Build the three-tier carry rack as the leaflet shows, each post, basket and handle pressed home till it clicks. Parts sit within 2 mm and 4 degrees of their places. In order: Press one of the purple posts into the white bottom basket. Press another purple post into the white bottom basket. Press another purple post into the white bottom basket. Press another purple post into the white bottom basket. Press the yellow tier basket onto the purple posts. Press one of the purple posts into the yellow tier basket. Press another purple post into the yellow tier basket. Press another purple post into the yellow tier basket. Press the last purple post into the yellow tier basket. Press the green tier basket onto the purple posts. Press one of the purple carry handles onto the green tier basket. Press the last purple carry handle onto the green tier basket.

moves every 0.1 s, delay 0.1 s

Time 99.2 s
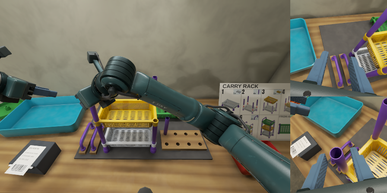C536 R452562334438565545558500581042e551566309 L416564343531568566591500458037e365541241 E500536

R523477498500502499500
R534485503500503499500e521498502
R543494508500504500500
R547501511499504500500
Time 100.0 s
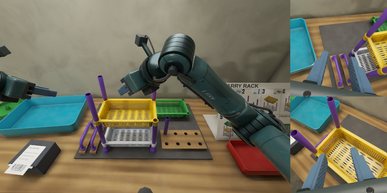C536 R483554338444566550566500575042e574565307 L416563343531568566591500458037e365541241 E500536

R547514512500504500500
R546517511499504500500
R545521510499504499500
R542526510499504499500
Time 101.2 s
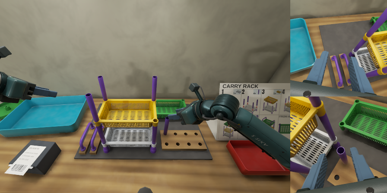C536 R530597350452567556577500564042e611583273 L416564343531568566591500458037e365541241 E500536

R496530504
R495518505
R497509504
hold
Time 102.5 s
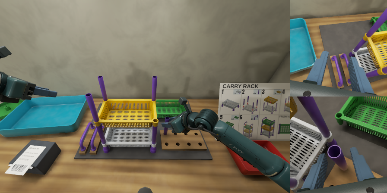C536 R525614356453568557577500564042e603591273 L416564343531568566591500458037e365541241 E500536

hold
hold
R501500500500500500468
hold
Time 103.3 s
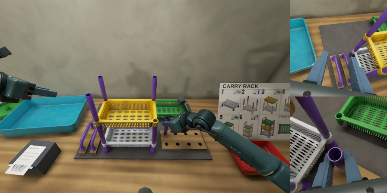C536 R524615357453567557577500564019e603592273 L416564343531568566591500458037e365541241 E500536

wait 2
R500491500
R500481500
R500468501
R499459500
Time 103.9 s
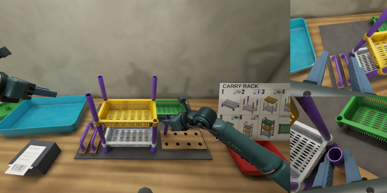C536 R524611357453567557577500564019e603591274 L416564343531568566591500458037e365541241 E500536

R499452500
R498449499
R497448498
R496448497
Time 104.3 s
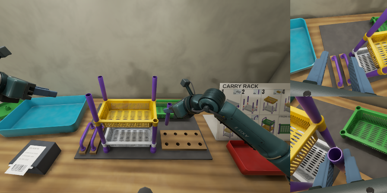C536 R524594357453567557577500564019e603584281 L416564343531568566591500458037e365541241 E500536

R494448496
R491449493500499500500
R487452489
R483456484500499500500
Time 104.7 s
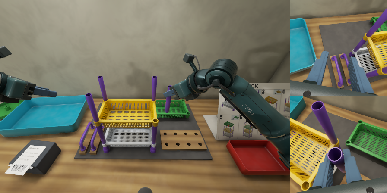C536 R521568355452567557577500564019e600574291 L416564343531568566591500458037e365541241 E500536

R477469478499499500500
R472484474499498500500
R477497480
R486505487
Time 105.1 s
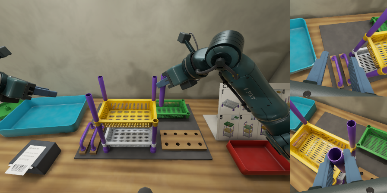C536 R513554347452568555576500565019e593567299 L416564343531568566591500458037e365541241 E500536

R494505494500499500500
hold
hold
hold
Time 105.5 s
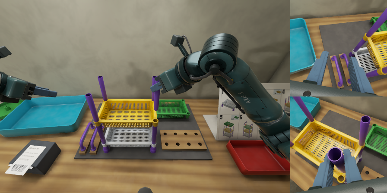C536 R508555342451568555575500567019e591567300 L416564343531568566591500458037e365541241 E500536

R499504492
R499508485
R499510485
R499510489
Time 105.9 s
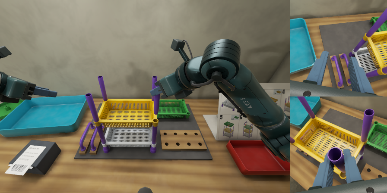C536 R508557338451568555575500566019e591569299 L416564343531568566591500458037e365541241 E500536

R499509494
R499508498
R500509500
R500509500
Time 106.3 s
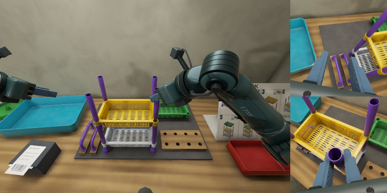C536 R507561336451568555575500566019e592571298 L416564343531568566591500458037e365541241 E500536

R500508500
R500508500
R500506500
hold
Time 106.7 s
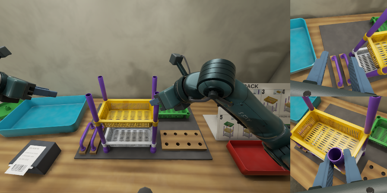C536 R507565336451568555575500566019e593574296 L416564343531568566591500458037e365541241 E500536

hold
hold
R500504500
R500508500500500499500
R500509500
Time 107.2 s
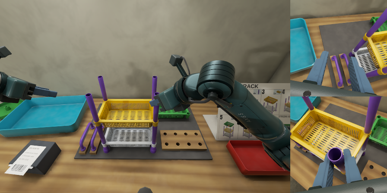C536 R507566336451568555575500567019e594574295 L416564343531568566591500458037e365541241 E500536

R501511500499500498500
R501513500497500498500
R500514500
R500515500
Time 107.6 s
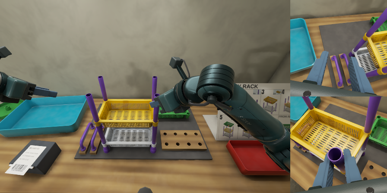C536 R507567336451567556575500567019e594575295 L416564343531568566591500458037e365541242 E500536

hold
R500515501
hold
R500514501 L500499502
R500511501 L500493501
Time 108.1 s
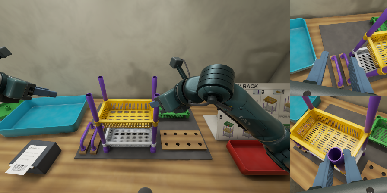C536 R507567336451567556575499566019e594575295 L416564343531568566591500458037e365541242 E500536

R500508501498500498500 L501485501
R500504501499500499500 L502474501
R500502501499500499523 L504465501500501500500
R500501501 L510460501500503500500
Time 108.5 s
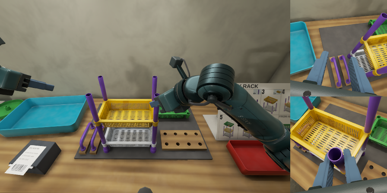C536 R507566336451567555575500567019e594575295 L416555343531568566591500458037e365541243 E500536

R500499500500500500500 L518460501500505500463
R502492497 L527464501500508500500
R505484495 L535470502500510500500
R507475493 L541477502500512500500e514497539
